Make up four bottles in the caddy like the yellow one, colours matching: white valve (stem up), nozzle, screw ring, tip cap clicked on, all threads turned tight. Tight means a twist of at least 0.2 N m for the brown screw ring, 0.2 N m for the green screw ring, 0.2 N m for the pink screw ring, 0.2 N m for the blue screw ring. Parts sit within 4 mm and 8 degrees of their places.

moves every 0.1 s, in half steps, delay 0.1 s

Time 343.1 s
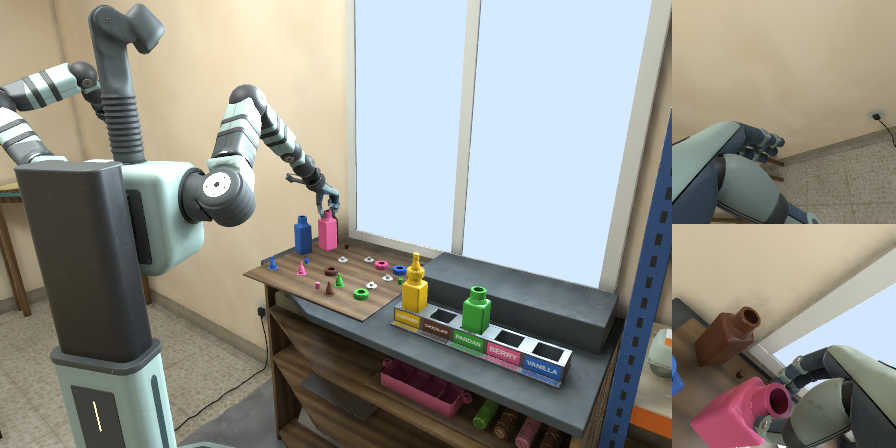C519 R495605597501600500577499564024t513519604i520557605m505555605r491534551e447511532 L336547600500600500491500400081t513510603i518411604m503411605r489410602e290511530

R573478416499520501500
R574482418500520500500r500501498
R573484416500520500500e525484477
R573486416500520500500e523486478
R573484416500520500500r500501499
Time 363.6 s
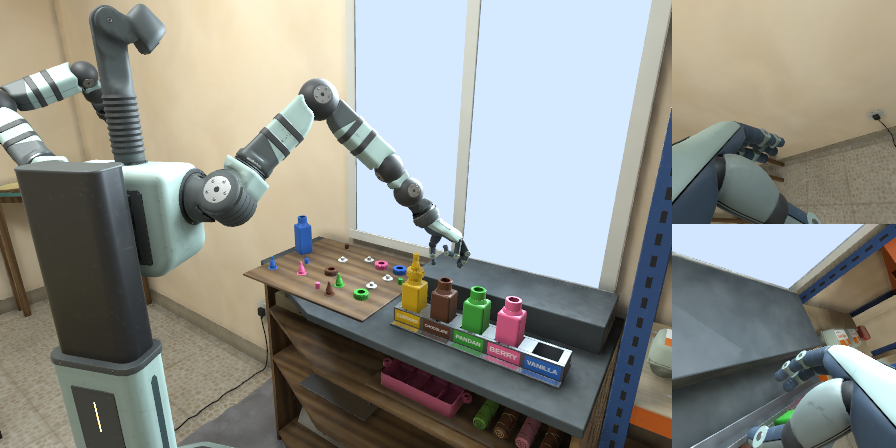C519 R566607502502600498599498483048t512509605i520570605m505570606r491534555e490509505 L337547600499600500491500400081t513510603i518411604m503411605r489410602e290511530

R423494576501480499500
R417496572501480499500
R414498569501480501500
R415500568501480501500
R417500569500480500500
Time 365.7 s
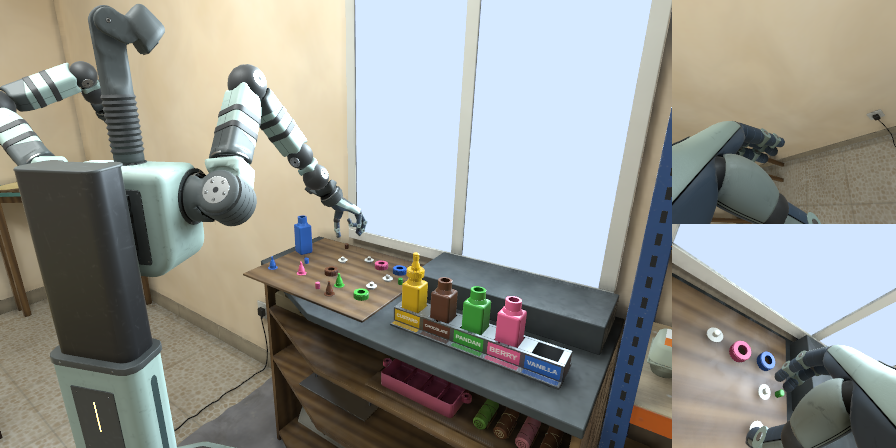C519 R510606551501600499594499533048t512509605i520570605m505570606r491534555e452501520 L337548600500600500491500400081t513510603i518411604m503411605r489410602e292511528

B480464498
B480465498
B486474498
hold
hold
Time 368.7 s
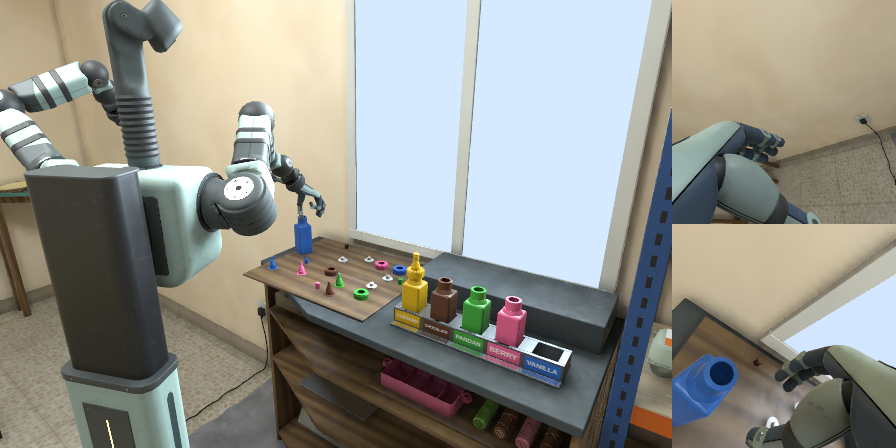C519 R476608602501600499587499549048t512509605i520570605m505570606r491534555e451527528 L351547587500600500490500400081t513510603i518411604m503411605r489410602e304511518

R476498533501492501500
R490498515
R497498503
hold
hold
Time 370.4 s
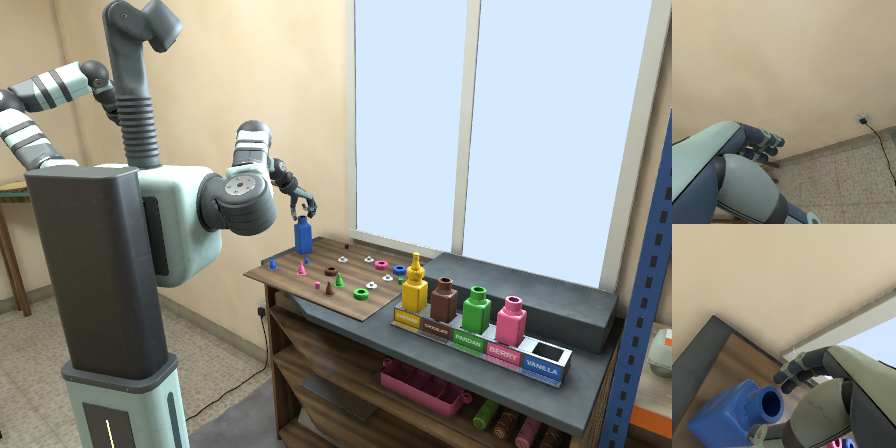C519 R472613609501600500585500553040t512512605i520565605m505565606r491534555e450535531 L351547587500600500490500400081t513510603i518411604m503411605r489410602e304511518

Rt500504500i500495500m500494500
Rt500505500i500495500m500494500
Rt500505500i500495500m500494500
Rt500505500i500495500m500494500
Rt500501499i500499500m500498499
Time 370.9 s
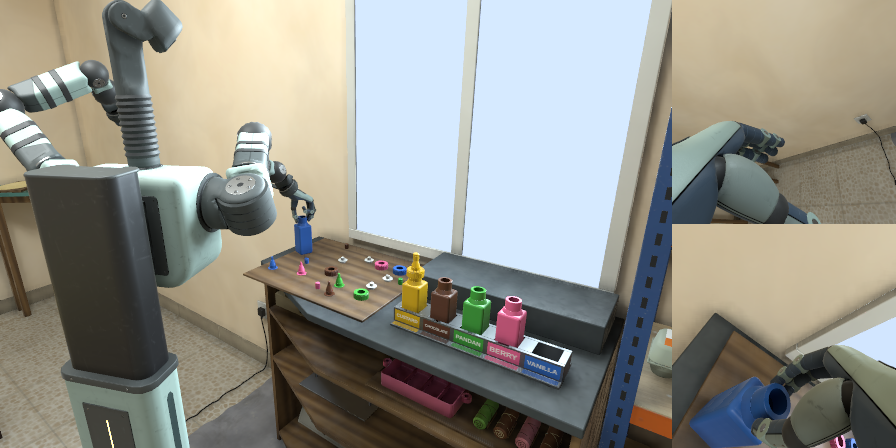C519 R472614609501600500585500553027t512517605i520558605m505556606r491534555e450535531 L351547587500600500490500401081t513510603i518411604m503411605r489410602e304511518

R500500497t501510498i499497499m500496498r500500499
Rt502518495i499494498m500493496r500500497
R502496496500502500500t502524493i499491497m499490495
R506484492500510500500t502522494i499490497m499490496
R512468483500520500500t501521494m499489496r500500498
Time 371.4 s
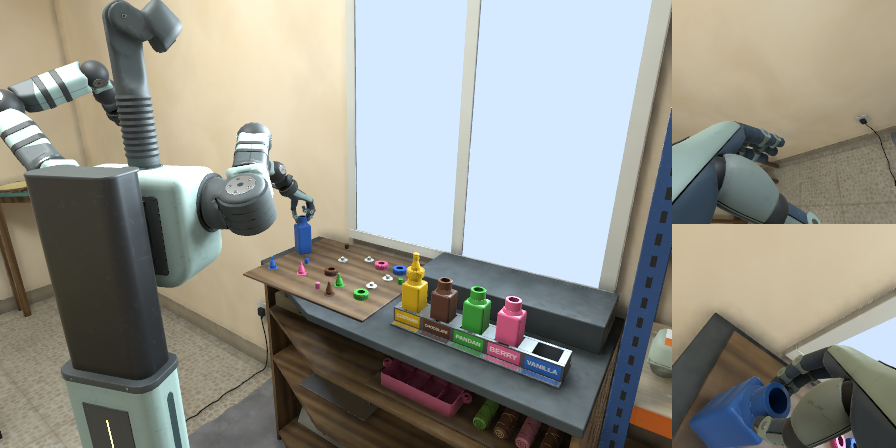C519 R472614609501600500586500551024t513519604i520557605m505555605r491534553e449535531 L351547587500600500490500400081t513510603i518411604m503411605r489410602e304511518

R531462463500524500500r500500498
R552462438500524500500r500500498
R567466422500524500500
R571472415500524500500r500501498
R573478414500526500500
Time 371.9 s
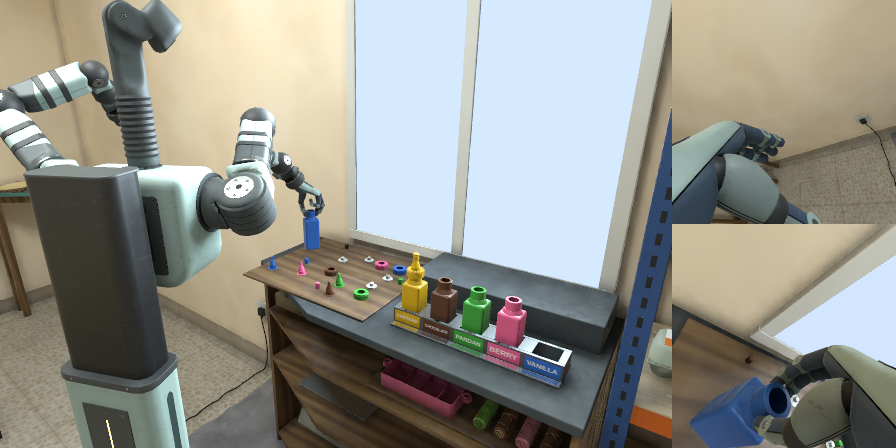C519 R484605595501600500595499532024t513519604i520557605m505555605r491534550e457520525 L351547587500600500490500401081t513510603i518411604m503411605r489410602e304511518

R573480414500526500500
R573480414500524500500r500501498
R573480414500524500500
R573480414499524499500
R573480414500524500500
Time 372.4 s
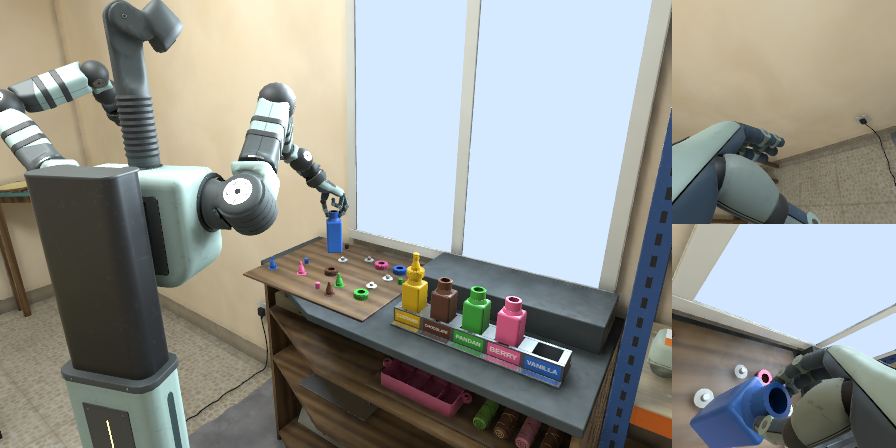C519 R503599573501600500600499509024t513519604i520557605m505555605r491536547e471509515 L351547587500600500490500400081t513510603i518411604m503411605r489410602e304511518

R573480414500524500500
R571480415499524501500
R571480415499524501500
R573480414500524500500
R574480415500524500500
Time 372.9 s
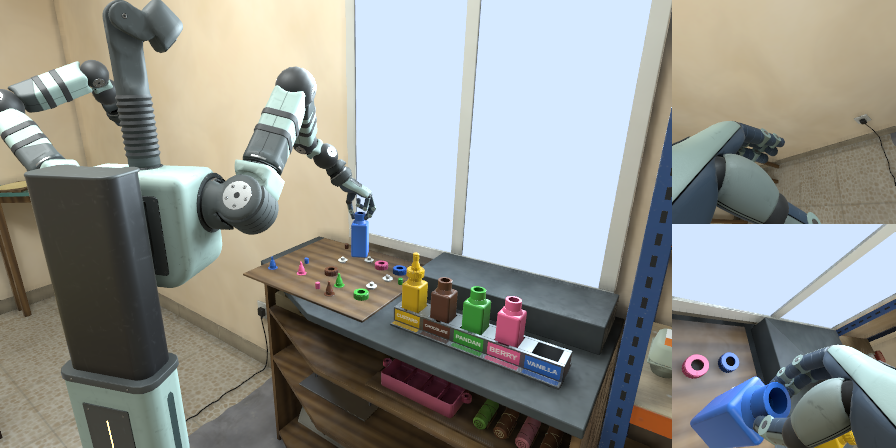C519 R522594550501600500599499487024t513519604i520557605m505555605r491536547e483502501 L351547587500600500490500401081t513510603i518411604m503411605r489410602e304511518

R571480415500526500500
R571480415499526499500
R573480416499524499500
R574482418500524500500
R574484418500524500500
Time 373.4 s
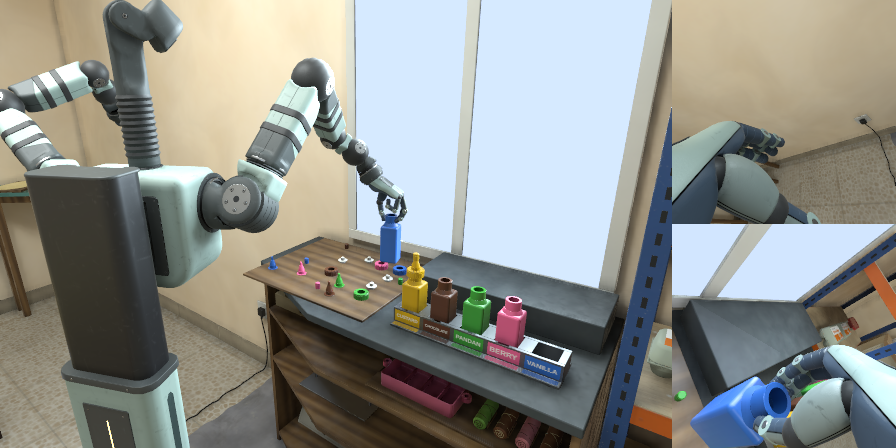C519 R542589527501600499594499465024t513519604i520557605m505555605r491536547e493499489 L351547587500600500490500401081t513510603i518411604m503411605r489410602e304511518

R577488418500524500500
R579490421500524500500
R582492424501524499500
R584494425500522497500t500521494i499489497m500490496
R584496425499516499500
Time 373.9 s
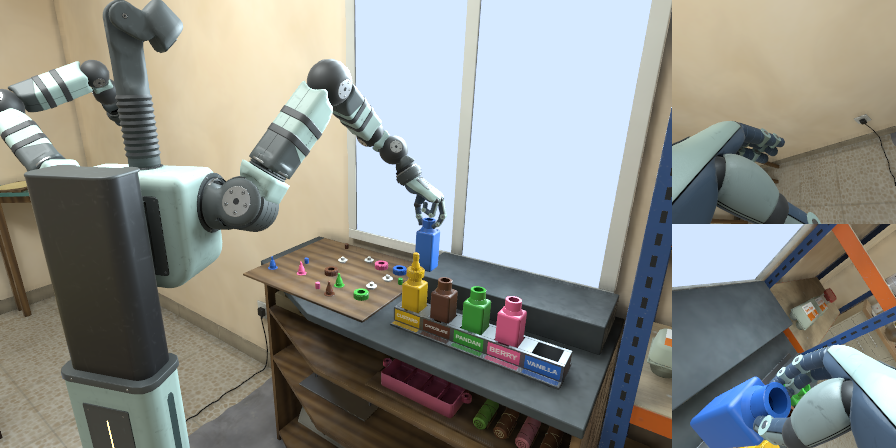C519 R564586506501600499583499444024t513519604i520557605m505555605r491536547e501502481 L351547587500600500490500401081t513510603i518411604m503411605r489410602e304511518

R585498427500508500500
R585500427
R585498427
R585498427
R583498428
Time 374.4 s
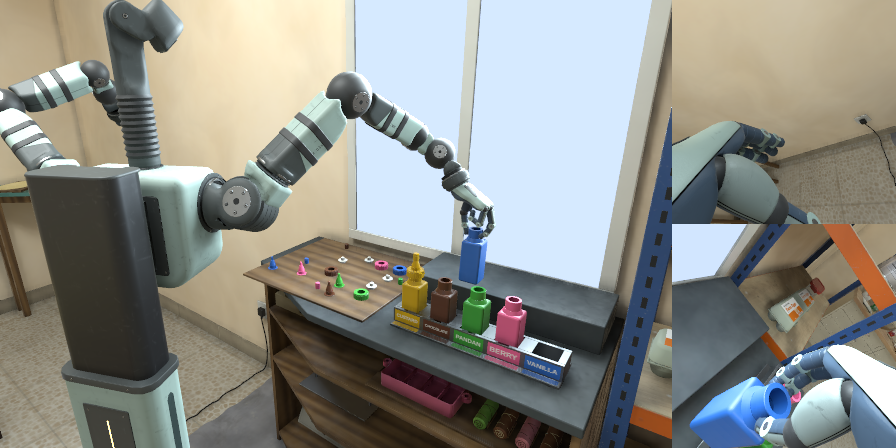C519 R587586486500600499580499440023t511519604i521556605m505555605r491536547e511510475 L351547587500600500490500401081t513510603i518411604m503411605r489410602e304511518

R583498428
R582498427
R578498422t503521494i498490497
R571496418
R550496407
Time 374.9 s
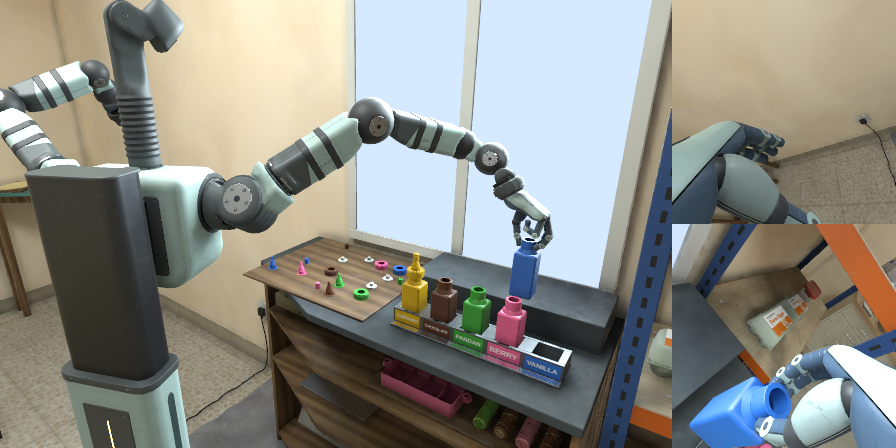C519 R608586469500600499580499439024t511519604i521556605m505555605r491536547e520521472 L351547587500600500490500401081t513510603i518411604m503411605r489410602e304511518

R524498399500500497500
R488510402
R462528415
R464546446e489480456
R480556475e499498493
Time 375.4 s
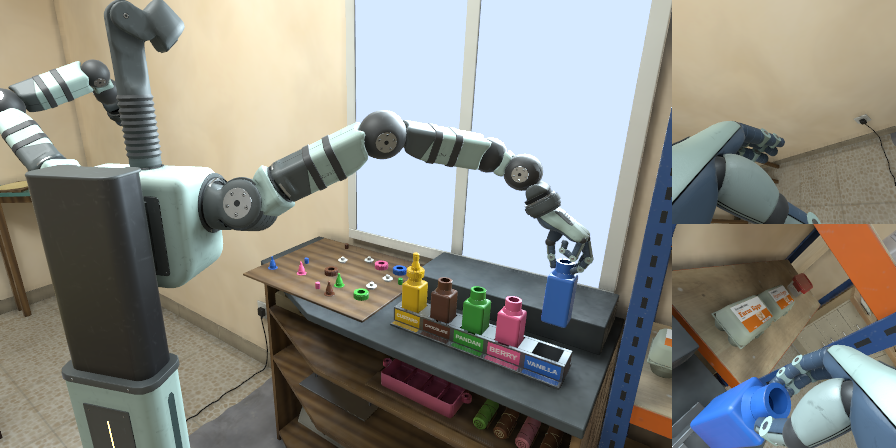C519 R610590442501600499579499439024t511519604i520556605m505555605r491536547e522523456 L351547587500600500490500401081t513510603i518411604m503411605r489410602e304511518

R492552491e507510510
R497538497e508512512
R497518497
hold
Rt504522494i498489497m500490497
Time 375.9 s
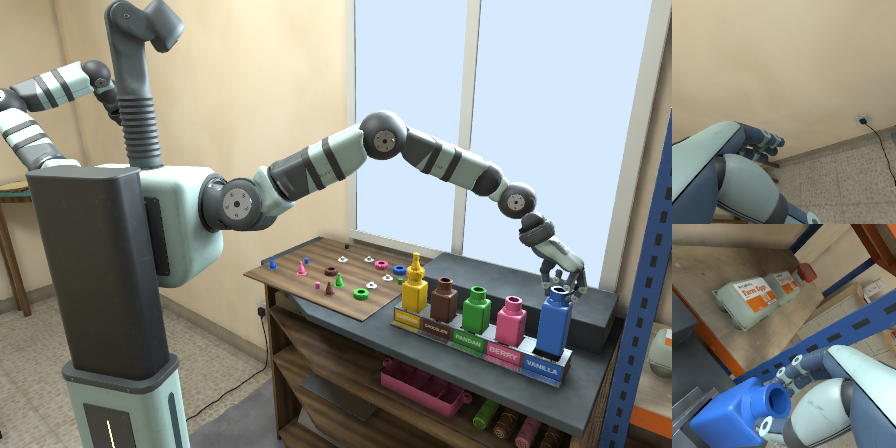C519 R609601440501600499580499439024t511519604i520556605m505555605r491536547e523524457 L351547587499600500490500401081t513510603i518411604m503411605r489410602e304511518

hold
hold
hold
R497498500
R494496500
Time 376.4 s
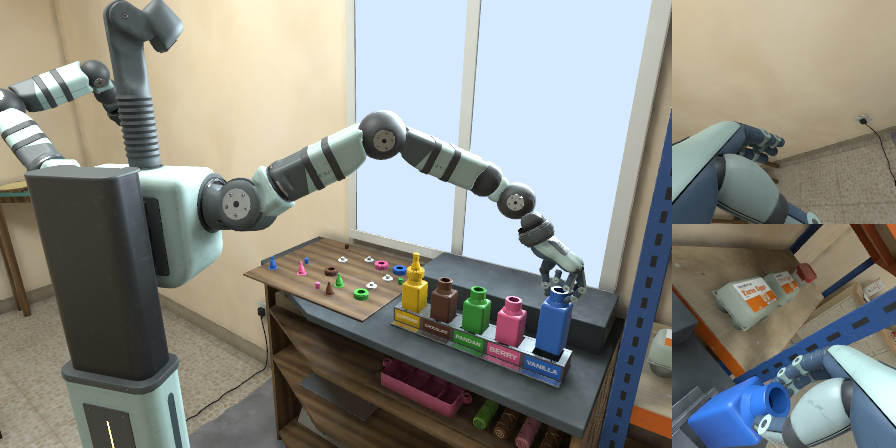C519 R609601440501600499580499439024t513519604i520557605m505555606r491536547e523524458 L351547587499600500490500400081t513510603i518411604m503411605r489410602e304511518

R494496500t501521494m500490496
hold
R497498500
hold
R497498500500498500500
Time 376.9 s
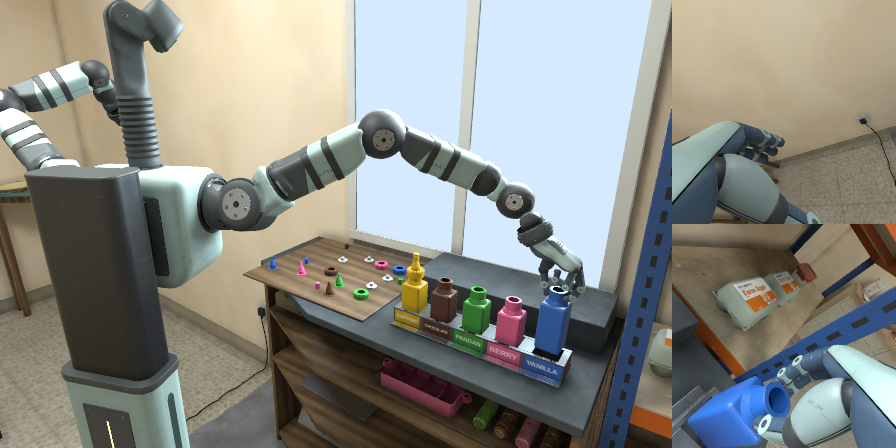C519 R609600441501600499580499439024t513519604i520557605m505555606r491536547e522524458 L351547587500600500490500400081t513510603i518411604m503411605r489410602e304511518

R494500500497490500500e497492508
R494500500496488498500
R494504500497492500500e500496511
R496510498
R497516497t500521494e504508510
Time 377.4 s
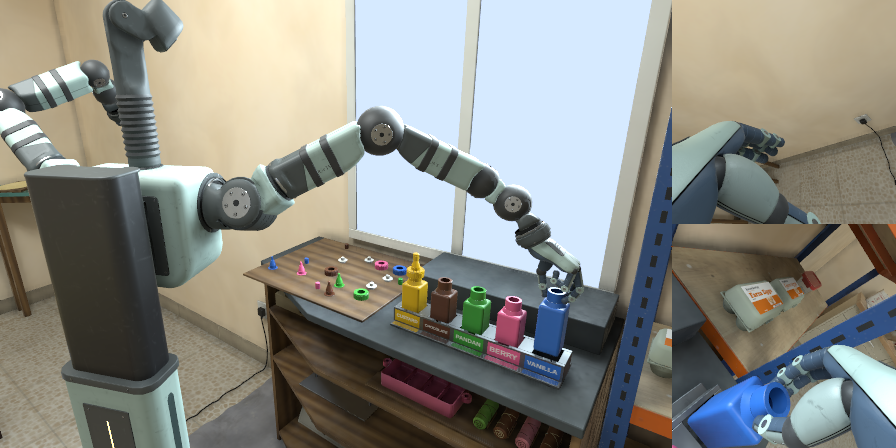C519 R608602441501600497583497445024t513519604i520557605m505555606r491536547e522523459 L351547587499600500490500401081t513510603i518411604m503411605r489410602e304511518

R499520499e505512512
R499526499e508516514
R497530500e508518512
R496528498e507516507
R496524498
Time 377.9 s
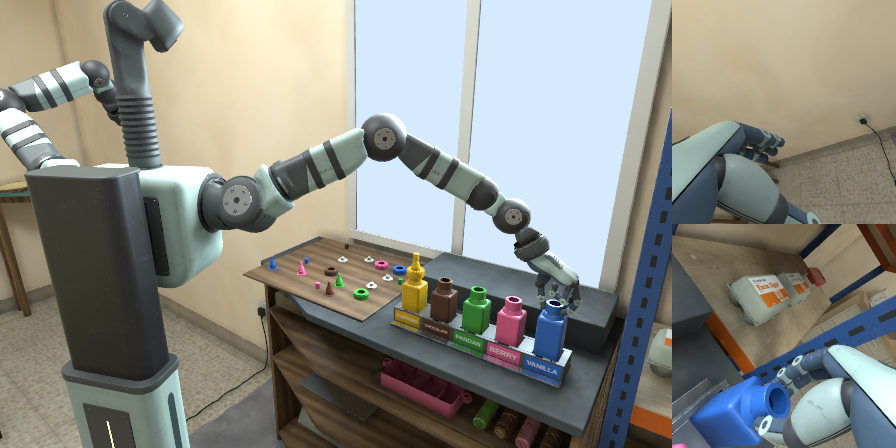C519 R608610441501600497583498445024t512519604i520557605m505555606r491536547e524527462 L351547587499600500490500400081t513510603i518411604m503411605r489410602e304511518

R497518497
R499512499
hold
hold
hold
hold
